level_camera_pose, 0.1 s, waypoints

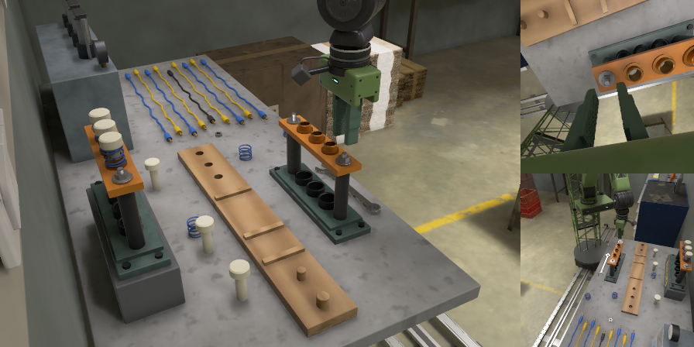R 131 411 755, 0 100 0, -40 0 92, 28. Base. Camera 600, -2 53 85, 100 4 0
R533603439500600500460500592028 B500500500

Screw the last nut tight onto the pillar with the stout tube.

B503497500
